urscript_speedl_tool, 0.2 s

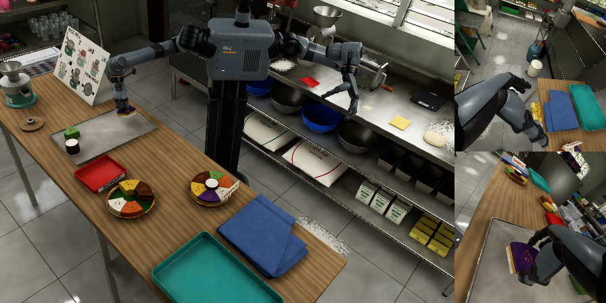R -423 1108 1509, 0 100 0, 29 0 -96, 33, tips 16 11 124, 26 79 125, 6 44 68, -13 41 60. L 480 757 1140, -66 64 -40, -74 -42 53, 96, tips 17 13 122, 29 -106 124, 6 -107 125, -18 -107 121. Base. Camera 1188, 6 67 74, 100 -9 0

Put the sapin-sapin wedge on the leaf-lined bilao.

speedl(in_tool([-0.045, 0.120, -0.055, 0.00, -0.01, 0.61]), a=5) # right
rq_move(205) # right
set_thumb([0.000, 0.000, 0.000]) # right
set_index([0.000, 0.000, 0.000]) # right
set_middle([0.000, 0.000, -0.010]) # right
set_ring([0.000, 0.003, -0.008]) # right
speedl(in_tool([0.000, 0.000, 0.000, 0.00, 0.00, 0.00]), a=5) # left
rq_move(0) # left
set_thumb([0.000, 0.000, 0.000]) # left
set_index([0.000, 0.000, 0.000]) # left
set_middle([0.000, 0.000, 0.000]) # left
set_ring([0.000, 0.000, 0.000]) # left
set_base([0.000, 0.000, 0.00])
